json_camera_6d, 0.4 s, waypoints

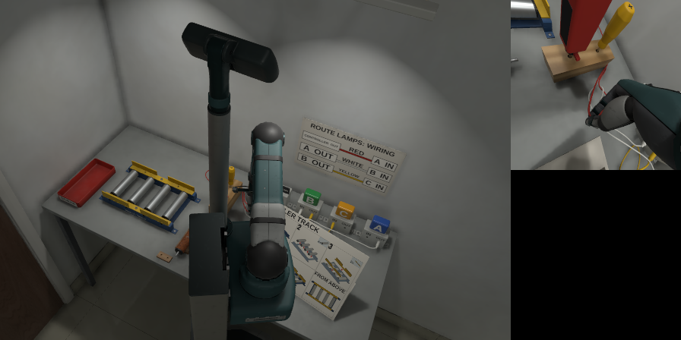R -22 174 1698, -7 93 37, -3 -37 93, 0, tips 15 39 125, 16 52 126, 7 45 63. Base. Camera 1473, 7 -67 -73
{"arm": {"position": [-0.022, 0.174, 1.698], "rotation": [-0.997, -0.055, -0.051, -0.027, -0.370, 0.929], "gripper": 0.000, "thumb": [0.015, 0.039, 0.125], "index": [0.016, 0.052, 0.126], "middle": [0.007, 0.045, 0.063]}, "base": [0.000, 0.000, 0.000]}

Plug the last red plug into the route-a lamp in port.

{"arm": {"position": [-0.041, 0.218, 1.679], "rotation": [-0.996, -0.011, -0.086, -0.075, -0.391, 0.917], "gripper": 0.000, "thumb": [0.016, 0.053, 0.120], "index": [0.019, 0.039, 0.121], "middle": [0.007, 0.045, 0.063]}, "base": [0.000, 0.000, 0.000]}
